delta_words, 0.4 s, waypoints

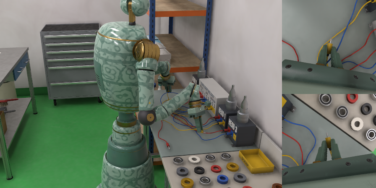R 308 813 1426, 19 91 -38, -58 -21 -79, 12. L 192 828 2003, 22 93 30, 89 -7 -45, 12. Base. Camera 908, 0 39 92, 100 0 0

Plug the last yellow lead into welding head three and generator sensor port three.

R right 66 up 4 near 2 tipnear 5 ccw 22 tipleft 3 close 12 L right 102 up 17 near 130 tipnear 4 cw 27 tipright 5 close 12 B500500500
